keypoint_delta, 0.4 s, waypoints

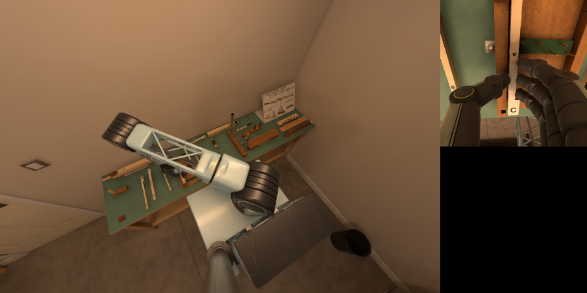R -332 1166 426, 7 100 5, 87 -9 48, 7, tips 0 -17 176, 30 13 178, 0 13 178, -30 13 178. Base. Camera 1228, 0 86 51, 100 0 0

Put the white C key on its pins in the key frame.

R500499500495500498503499502t500499500i500502500m500502500r500502500 B500500500
